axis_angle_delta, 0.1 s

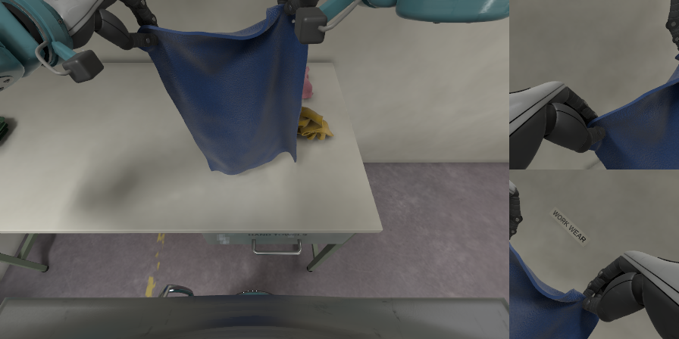R 478 -47 1277, 54 20 -82, 77 28 57, 0, tips 15 42 123, 21 53 125, 4 52 123. L 480 157 1231, 53 -35 -77, -81 5 -58, 0, tips 16 -44 122, 18 -56 124, 4 -55 124. Base. Head 0 57. Camera 115 0 1424, 54 0 -84, 0 -100 0

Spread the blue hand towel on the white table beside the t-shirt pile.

right position: 0.0 0.0 0.0; gripper: 0.0; thumb: 0.4 2.7 -1.3; index: -0.2 -1.9 -0.9; middle: 0.0 -0.6 -0.3
left position: -0.1 0.5 2.3; rotation: 0.91 -0.18 -0.38 6.6; thumb: 0.3 -2.3 -1.2; index: 0.1 1.8 -0.8; middle: 0.0 0.6 -0.3
base: 0.0 0.0 0.0
